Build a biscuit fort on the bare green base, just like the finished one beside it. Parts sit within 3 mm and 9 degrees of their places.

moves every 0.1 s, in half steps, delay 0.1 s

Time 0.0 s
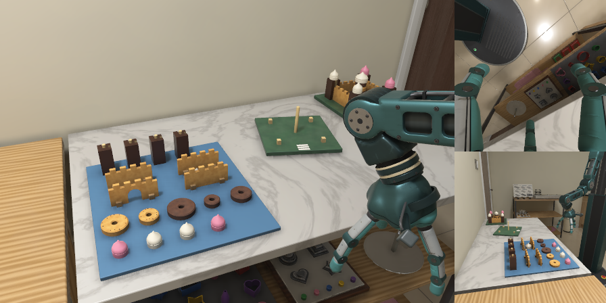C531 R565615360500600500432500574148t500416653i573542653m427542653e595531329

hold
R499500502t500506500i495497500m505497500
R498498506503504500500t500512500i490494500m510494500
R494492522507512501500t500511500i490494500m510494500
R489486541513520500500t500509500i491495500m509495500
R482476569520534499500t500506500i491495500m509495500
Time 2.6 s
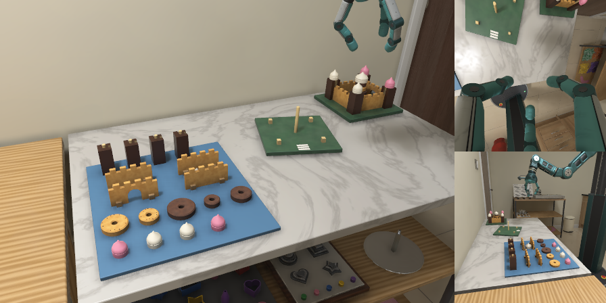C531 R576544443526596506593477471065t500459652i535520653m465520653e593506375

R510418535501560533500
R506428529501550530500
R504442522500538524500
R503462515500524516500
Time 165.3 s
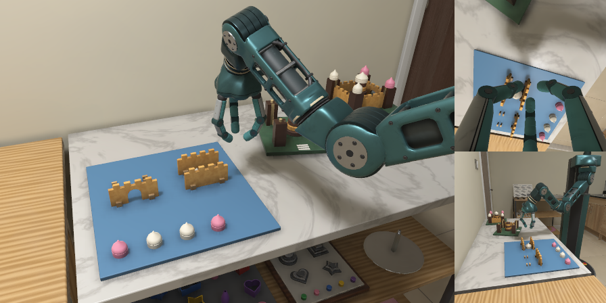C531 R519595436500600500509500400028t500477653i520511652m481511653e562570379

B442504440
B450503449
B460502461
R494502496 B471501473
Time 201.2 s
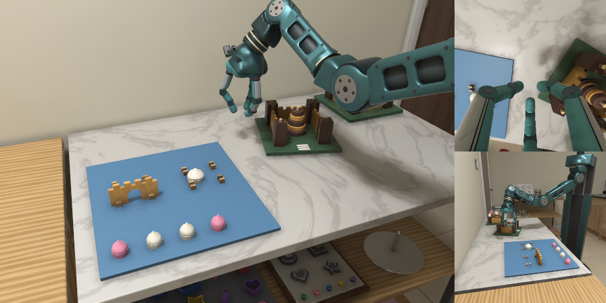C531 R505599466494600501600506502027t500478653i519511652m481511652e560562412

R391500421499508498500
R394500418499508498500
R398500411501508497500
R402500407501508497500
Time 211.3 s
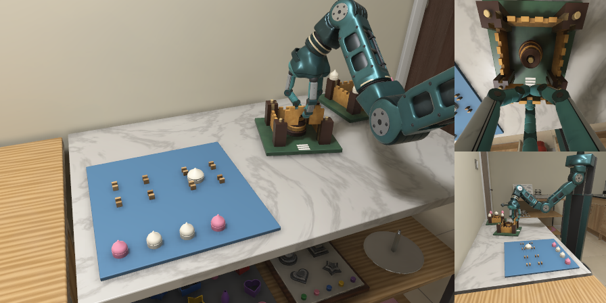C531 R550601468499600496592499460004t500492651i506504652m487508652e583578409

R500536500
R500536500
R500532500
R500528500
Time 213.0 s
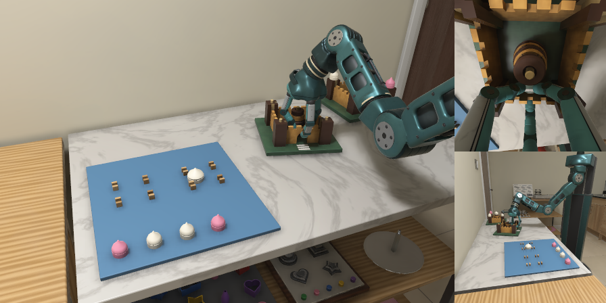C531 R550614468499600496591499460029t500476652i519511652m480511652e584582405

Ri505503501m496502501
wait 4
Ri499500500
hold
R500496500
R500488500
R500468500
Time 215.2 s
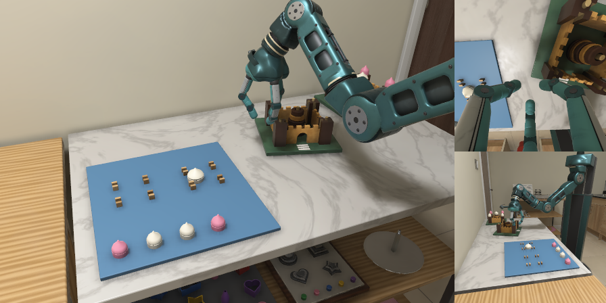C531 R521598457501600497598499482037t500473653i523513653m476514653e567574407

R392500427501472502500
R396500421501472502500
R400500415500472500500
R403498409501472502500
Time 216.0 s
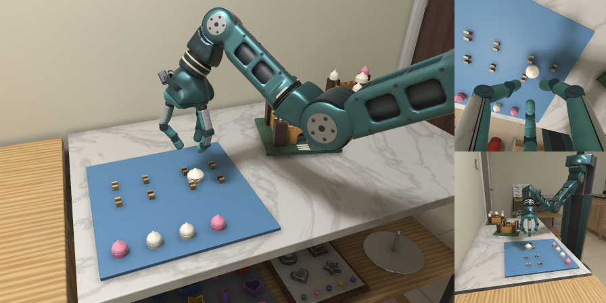C531 R478598420501600499597499525037t500473653i523513653m476514653e542568389

R425500385501472502500
R432502380501472502500
R437506377501472502500
R447522379500474500500
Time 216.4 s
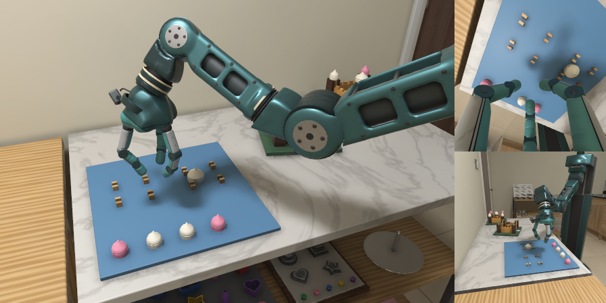C531 R463599396501600500590499543037t500473653i523513653m476514653e534565378

R455536386500476500500
R466546405499480503500
R476548432499486503500
R487536460498492501500
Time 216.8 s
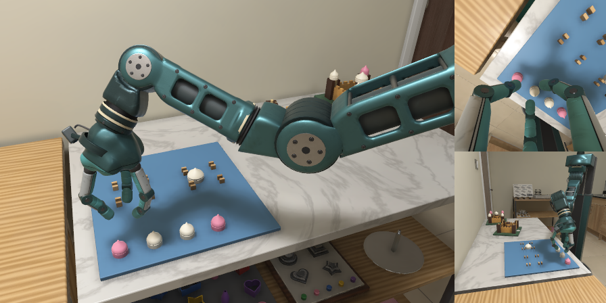C531 R455606375501600500582499557037t500473653i523513653m476514653e530565368

R494520478500496500500
hold
hold
R501500502
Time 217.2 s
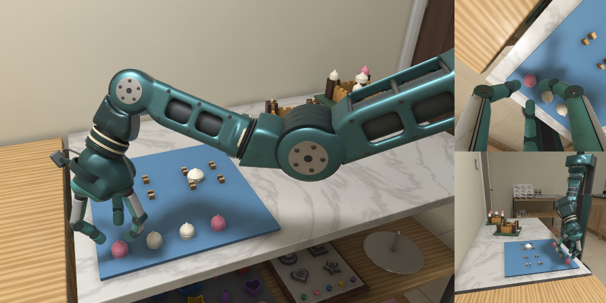C531 R453610370501600500580499559037t500473653i523513653m476514653e530565366

hold
hold
hold
R500504500
R499510498498500501500
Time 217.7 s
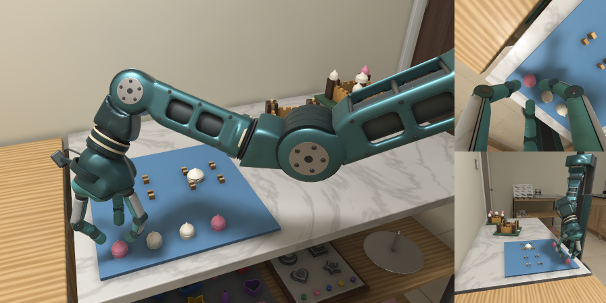C531 R453611371500600500581499559037t500473653i523513653m476514653e530565367

R499520498
R498528501
R501532502
R500532500
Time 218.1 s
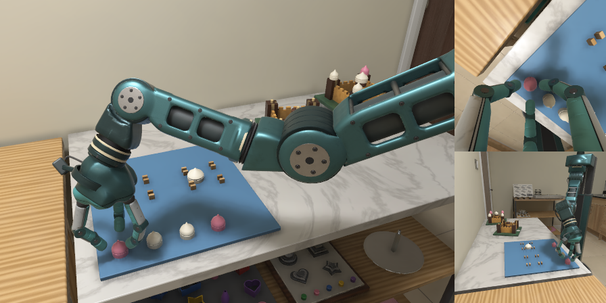C531 R453616371500600499581500559037t500473653i523513653m476514653e531566367

R500526500
R500520500
R500514500
R500510500
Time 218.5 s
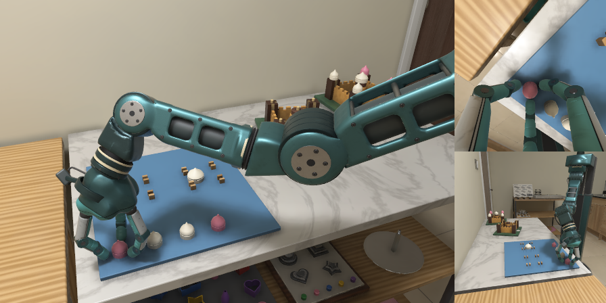C531 R453620371500600499581500559037t500473653i523513653m476514653e531567366

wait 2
Rt500503500i497498500m503498500
Rt500505500i495497500m505497500
Rt500505500
Rt500505500i495497500m505497500
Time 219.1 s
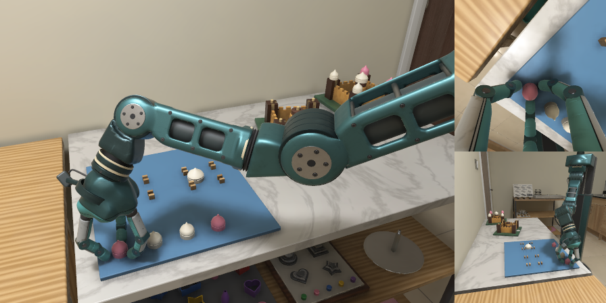C531 R453621371500600500581500559030t500476653i520512653m480512653e531567366

Rt500505500i495497500m505497500
Rt500505500i495497500m505497500
Rt500502499i496498498m504498498
Rt500505497i492496496m508496496
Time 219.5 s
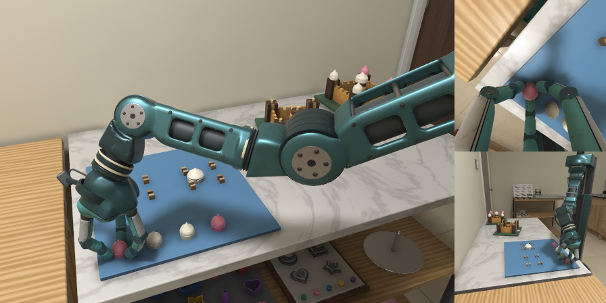C531 R453620371500600500581500559024t500480653i517510654m482510654e531567366

Rt500507496i491495494m509495494
R500496500i492495496
R500488500m508495496
R501468502
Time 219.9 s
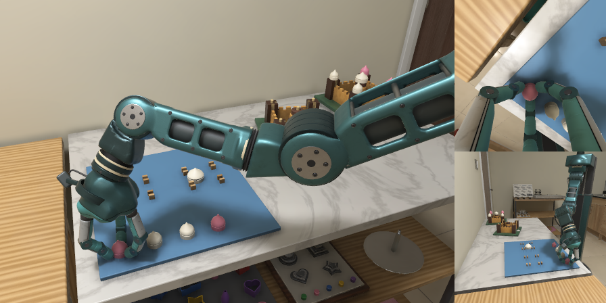C531 R453621371500600499581500559022t500480652i517510652m483510652e531567366

R501448506
R506428522500504500500
R511418541500510500500
R522420569500516500500
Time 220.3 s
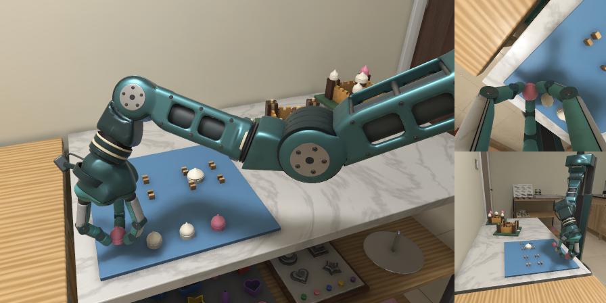C531 R454609373500600500582500558022t500480652i517510652m483510652e531565369

R533432593500520500500
R544454612500524500500
R551474622500528500500
R559490623499528498500
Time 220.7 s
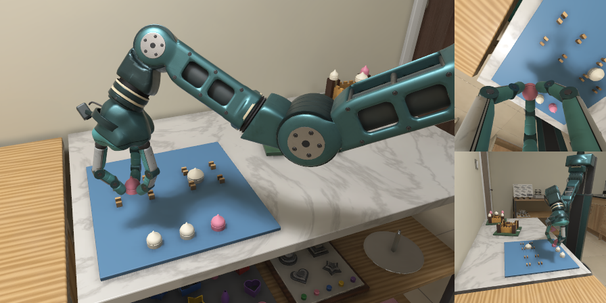C531 R461597393499600500589501545022t500480652i517510652m483510652e534565379

R566498619499528498500
R570502615502528499500
R576502612502530499500
R579500606500530500500
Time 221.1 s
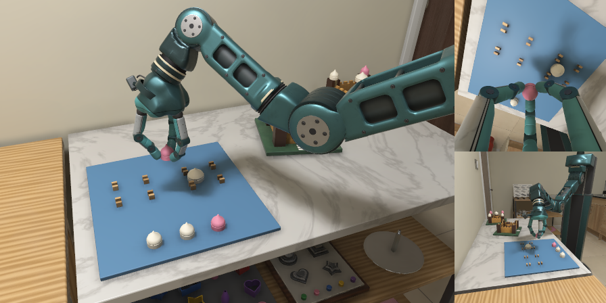C531 R475596417499600500597501526022t500480652i517510652m483510652e543568390

R586500601500528500500
R590500595502528499500
R593500593501528497500
R597500587499528498500
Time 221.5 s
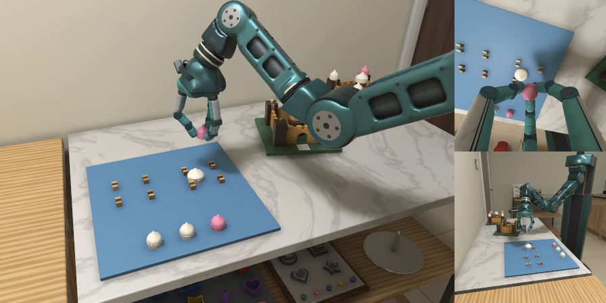C531 R492596438499600500600501506022t500480652i517510652m483510652e553571399

R601500582500528500500
R604500574500528500500
R606500569502528499500
R604500561501528497500
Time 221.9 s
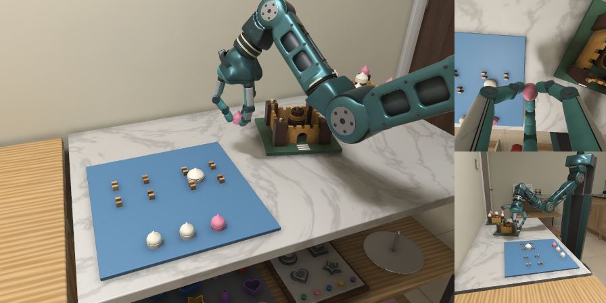C531 R513596454499600499599501486022t500480652i517510652m483510652e564573406

R596500552499526498500
R579500540500520500500
R559500527500514500500
R536500514502508499500
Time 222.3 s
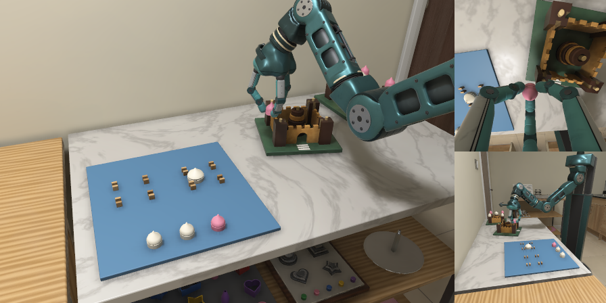C531 R531596464499600500595501470022t500480652i517510652m483510652e573575409

R517500507501506497500
hold
hold
hold
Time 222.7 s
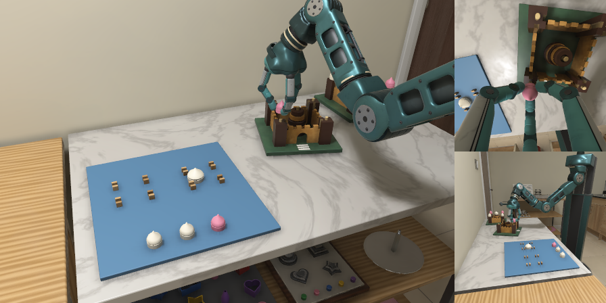C531 R535596465500600500594500466022t500480652i517510652m483510652e574575409

hold
hold
R500506500501500502500
R502514499
R502520499503500501500
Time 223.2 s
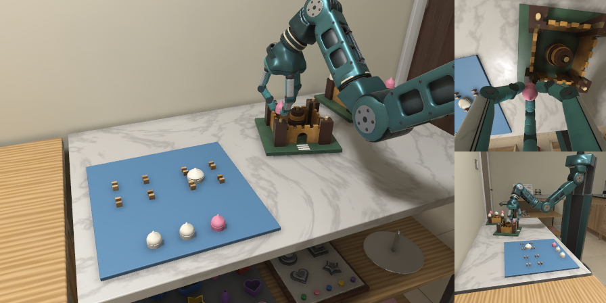C531 R535598465499600500594501466022t500480652i517510652m483510652e574576409

R501522502
R500522500
R500518500
R500512500
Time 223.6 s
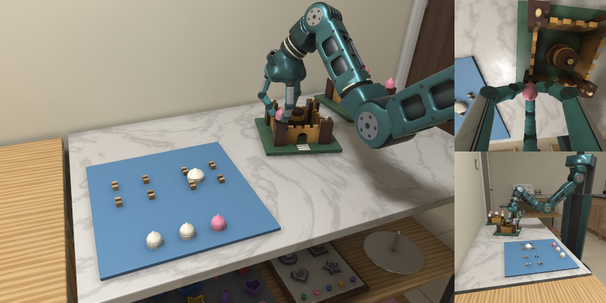C531 R535602466499600501594501466022t500480652i517510652m483510652e575578407

R500510500
hold
hold
hold
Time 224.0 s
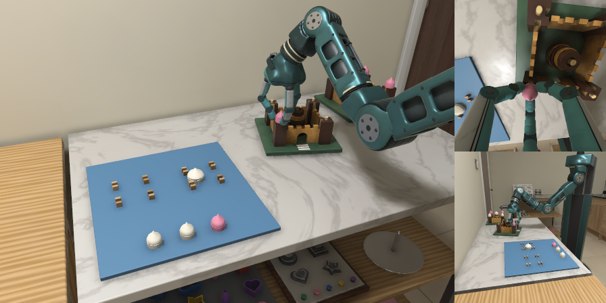C531 R535603466499600501594501466022t500480652i517510652m483510652e575578406

Rt500503499i496498498m504498499
Rt500499500i499500500m501500500
Ri501500500m499500500
Rt500499500i502501500m499501500
Rt500498500i502501500m498501500
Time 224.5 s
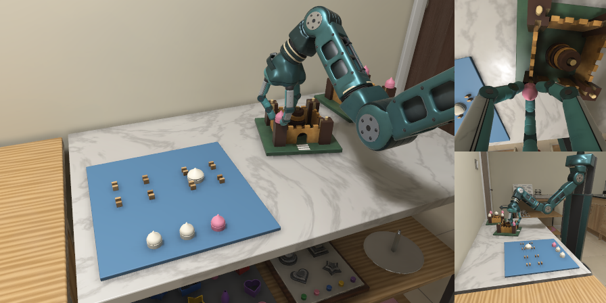C531 R535603466499600501594501466026t500479653i518510653m481511653e575578406

Rt500497500i502501500m498501500
Rt500492500i507504500m493504500
Rt500491500i508505500m492504500
hold
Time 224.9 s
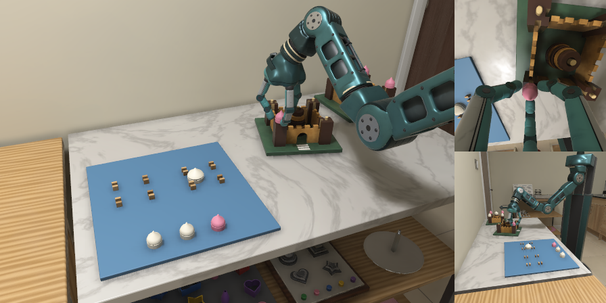C531 R535603466499600501594501466039t500471653i524514653m476514653e575578406

hold
hold
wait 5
R500496500
R500492500
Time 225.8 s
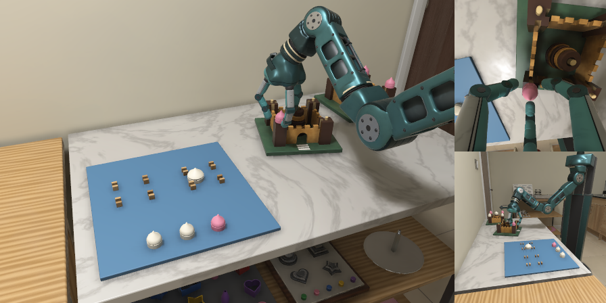C531 R535603466499600501594501466046t500468653i527516653m473516653e575578407

R500478500
R500460500
R497452499
R494456496500498500500
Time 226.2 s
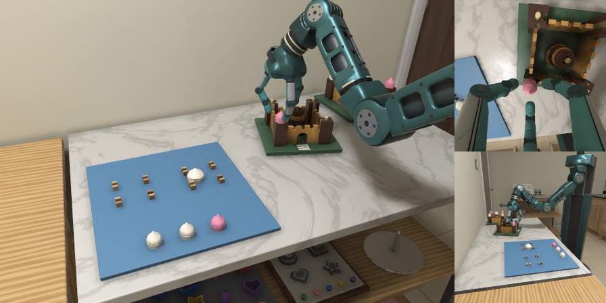C531 R535596466499600501594501466046t500468653i527516653m473516653e574576409

R480470490500494500500
R460484481500490500500
R436496468500486500500
R415498456500482500500
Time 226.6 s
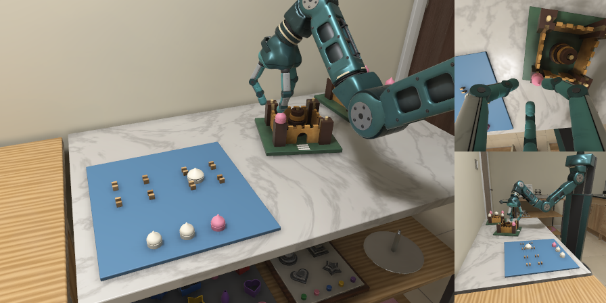C531 R528592462499600501596501472046t500468653i527516653m473516653e570573409

R402500443498478501500
R395502433498474501500
R393512425499472498500
R395524419500474500500
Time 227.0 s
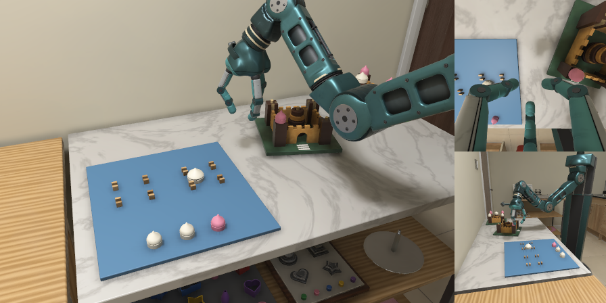C531 R507593449499600501599501489046t500468653i527516653m473516653e559571403

R403542418500476500500
R412558418500476500500
R427564426500478500500
R445558440498484501500
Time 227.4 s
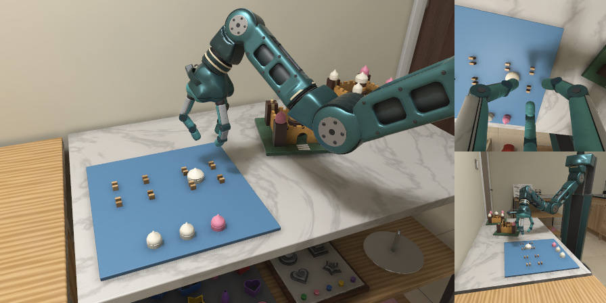C531 R489603433500600501600500506046t500468653i527516653m473516653e551573394

R465544459498490501500
R481526478501494502500
R493512490
hold
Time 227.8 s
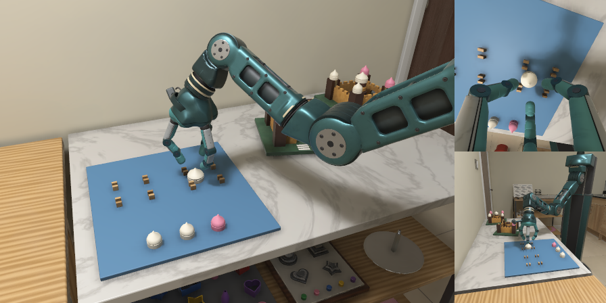C531 R483610427500600501599500511046t500468653i527516653m473516653e550575390

hold
hold
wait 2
R499504503
R497512504497500499500
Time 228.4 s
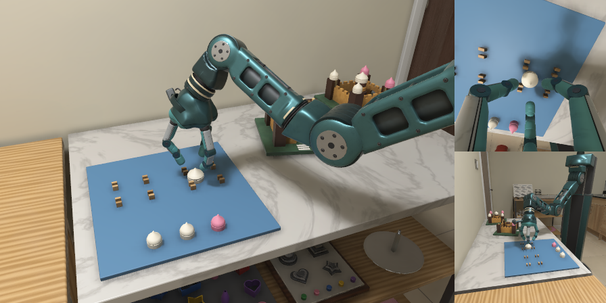C531 R483610427500600501599500511046t500468653i527516653m473516653e550575390

R497522504
R496530502
R500534500
R500532500
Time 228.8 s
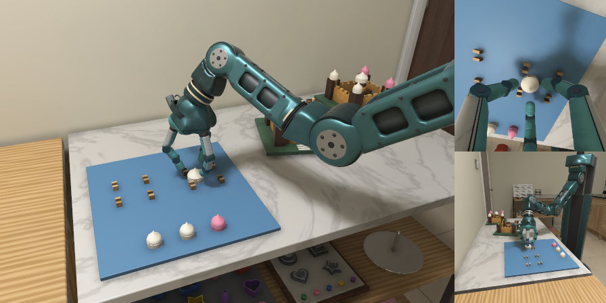C531 R483615427500600499599500511046t500468653i527516653m473516653e550576390

R500526500
R500520500
R500514500
R500510500
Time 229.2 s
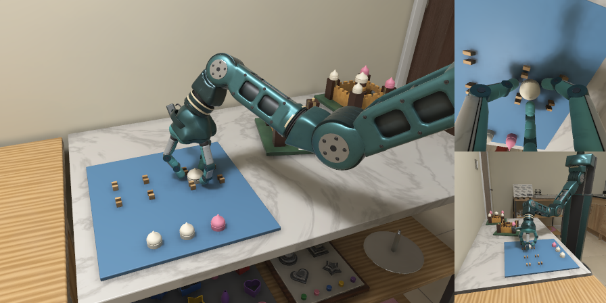C531 R483620427500600499599500511046t500468653i527516653m473516653e551577390

R500506500
hold
hold
Rt500503500i497498500m503498500
Rt500505500i495497500m505497500
